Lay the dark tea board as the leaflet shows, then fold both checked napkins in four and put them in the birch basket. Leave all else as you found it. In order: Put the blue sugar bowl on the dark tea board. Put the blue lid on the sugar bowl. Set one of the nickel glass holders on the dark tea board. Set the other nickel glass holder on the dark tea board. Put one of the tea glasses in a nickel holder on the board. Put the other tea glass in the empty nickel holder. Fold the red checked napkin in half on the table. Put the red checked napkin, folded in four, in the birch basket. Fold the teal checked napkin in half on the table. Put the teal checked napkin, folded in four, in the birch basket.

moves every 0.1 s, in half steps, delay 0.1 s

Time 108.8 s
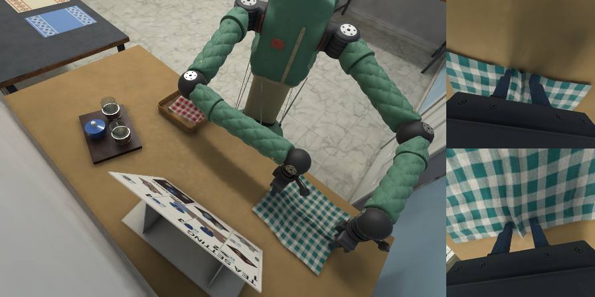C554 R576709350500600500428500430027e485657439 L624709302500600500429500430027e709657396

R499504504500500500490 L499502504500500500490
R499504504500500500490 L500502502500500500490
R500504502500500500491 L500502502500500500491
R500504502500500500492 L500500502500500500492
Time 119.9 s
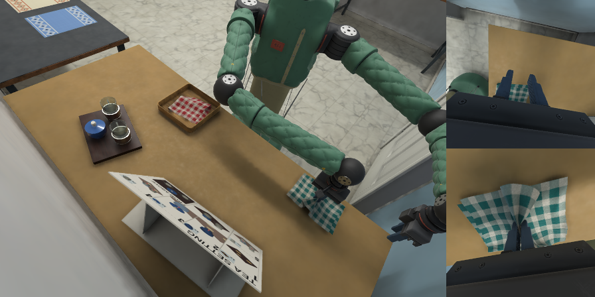C554 R613700340500600500428500570003e520645426 L654675300500600500428500430030e726644403

hold
hold
hold
hold
hold
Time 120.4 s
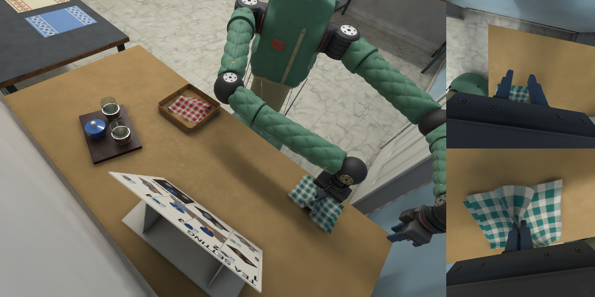C554 R613700339500600500428500570003e520645426 L654675300500600500428500430030e726644403

R497486503
R497472503
R500448502
R500428502
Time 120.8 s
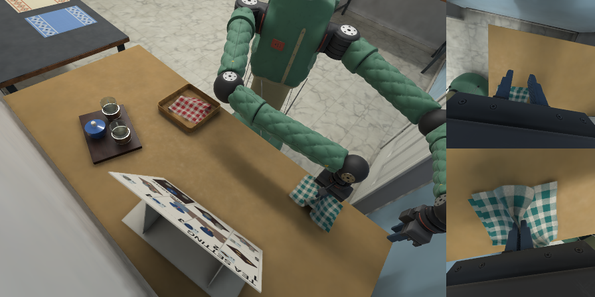C554 R613696340500600500428500570003e520643426 L654675300500600500428500430030e726644403

R497408503e517460496
R491408512e509458498 Le484504490
R465428535e472472504
R436460557e431496515 Le482510490
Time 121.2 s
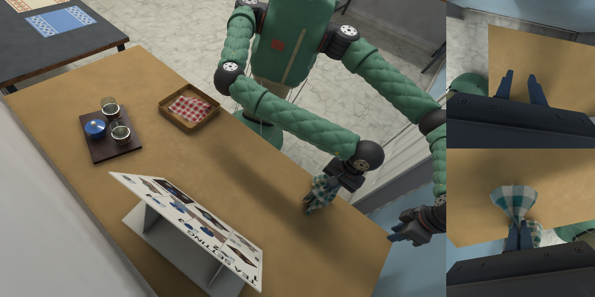C554 R612678341500600500428500570003e519634426 L654675300500600500428500430030e726644403

R417478569500498498500e406506524
R413492575
R416492573502496500500
R419496576
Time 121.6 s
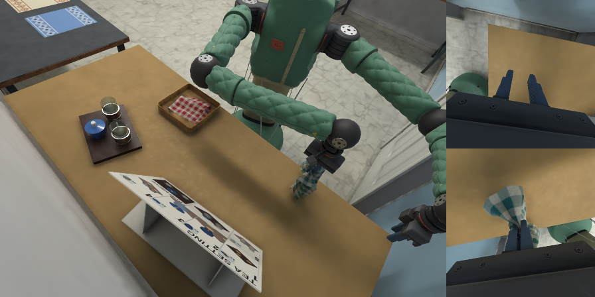C554 R595674355500600499427501569003e498633432 L654675300500600500428500430030e726644403

R419494576502498500500e415514538
R415494575502498500500e412508546
R415494575e416510547 Le482512490
R416496573502496500500e419516549
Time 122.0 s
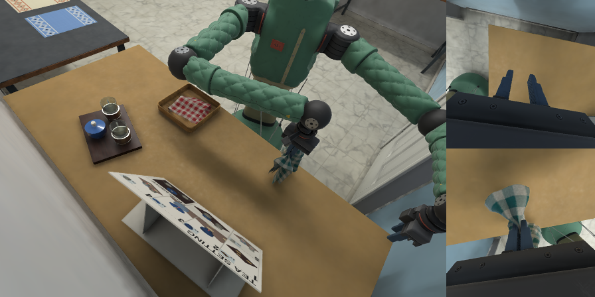C554 R577674371500600500426500567003e477634442 L654675301500600500428500430030e726644403

R418494574e420510556
R415496577500498500500e421514558
R417496576500498500500e424516563
R418492574502496500500e428508564
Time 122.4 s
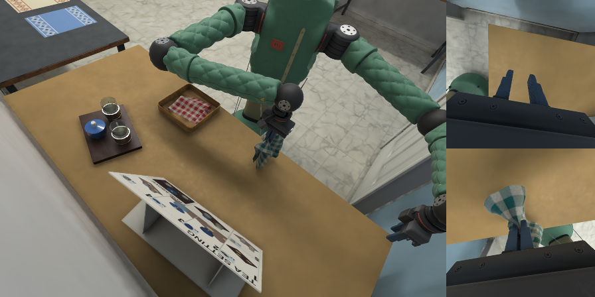C554 R559672387500600499425500566003e458635455 L654675300500600500428500430030e726645403

R418498574e434510565
R418494572e433510571
R415494575500498500500e433512577
R418492574e437510580
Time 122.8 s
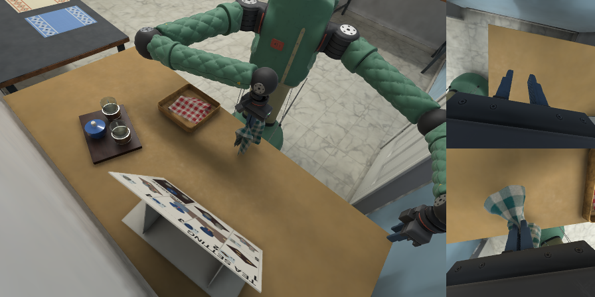C554 R542672402500600500424500565003e441636471 L654675300500600500428500430030e726645403

R418494574502496500500e440504585
R418494572
R418494572500498500500
R420496574500498500500
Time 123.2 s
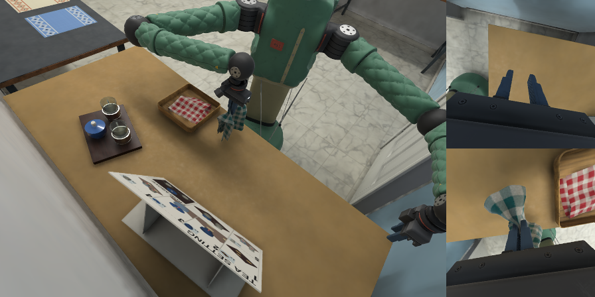C554 R524671418500600500422500563003e427636491 L654675300500600500428500430030e726645403

R418506572
R419518570500498498500
R427530561497498495500e464518607
R432534556494500492500e466516615
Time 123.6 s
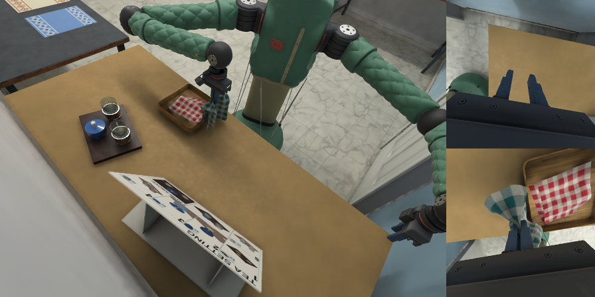C554 R505675434501600499421502562003e414639521 L654675300500600500428500430030e726645403

R435532553490500488500
R438530549489500483500
R440530548484500480500
R444532547481500477500
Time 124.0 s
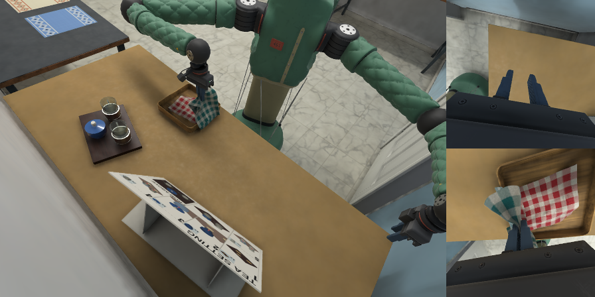C554 R493681444511599492422514561003e409642542 L654675300500600500428500430030e726645403

R450532542481500477500
R453536537481500475500
R460540532481500475500
R465544529479500475500
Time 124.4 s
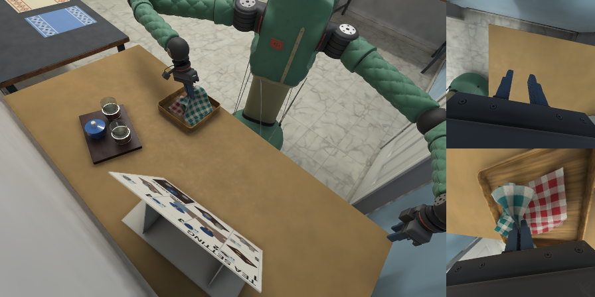C554 R481691453530592476427539557003e410641580 L654675301500600500428500430030e726645403

R472542524481500477500
R474540523484500480500
R482532516489500485500
R490520510494500490500
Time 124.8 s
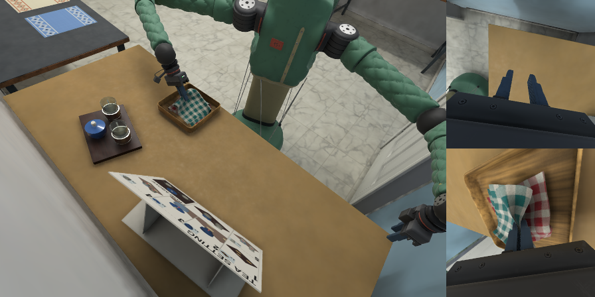C554 R475699457542584466434554552003e413639594 L654675301500600500429500430030e725645403

R497510505497500495500
hold
hold
hold
hold
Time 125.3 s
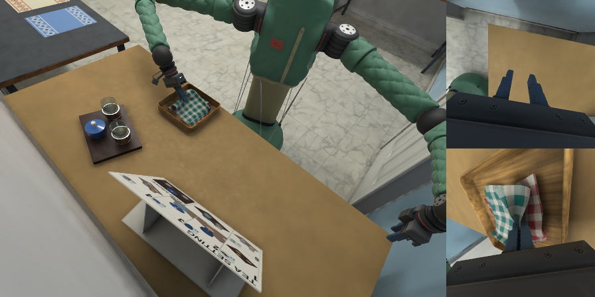C554 R474701458545582465435557551003e414638597 L654675301500600500428500430030e725645402

hold
R506496499
hold
hold
hold
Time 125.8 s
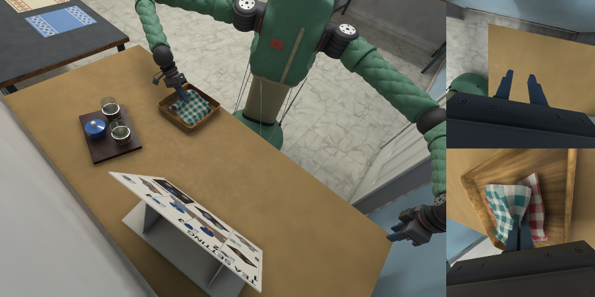C554 R475701458545582465435557551003e413638597 L654675301500600500428500430030e725645402

hold
R502498502500500500527
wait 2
R502496500
hold
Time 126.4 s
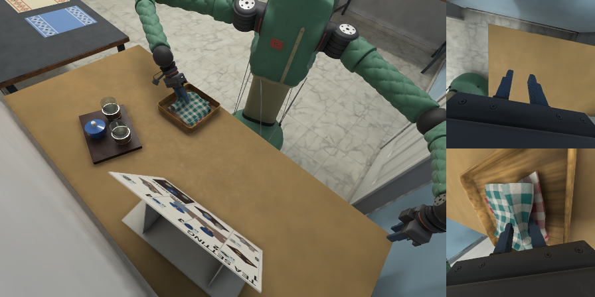C554 R475701458545582465435557551030e413638597 L654675301500600500428500430030e725645402

hold
R499494504
R492484508
R482470514
R475452521500498502500
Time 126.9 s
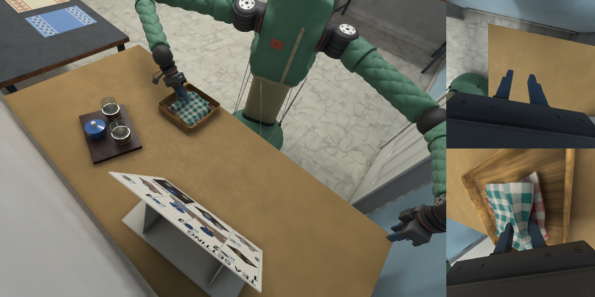C554 R474700458545582465436557551030e414637598 L654675300500600500428500430030e725645402

R476444523499490504500
R488460516497470512500
R501480506498454520500
R504486499499446524500
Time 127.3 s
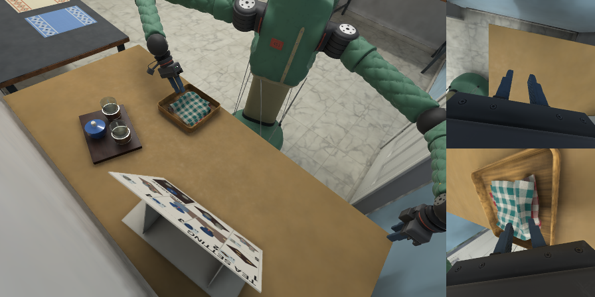C554 R470690462545584470425553539030e414636600 L654675301500600500429500430030e725645402

R506488499498446526500
R511486498496446526500
R513484499497444524500
R511484496497444524500
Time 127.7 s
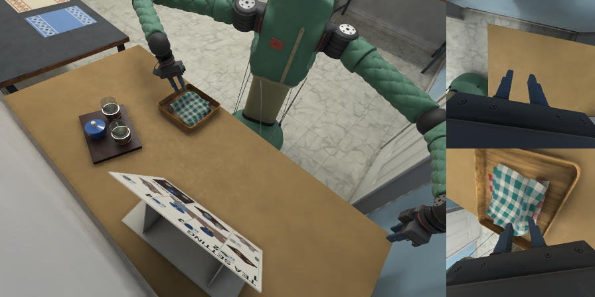C554 R471688462538591484409540509030e412638592 L653675300500600500428500430030e725645402

R509488496497444524500e485510431
R509488496499446524500
R508484494498446526500
R508486494496446526500
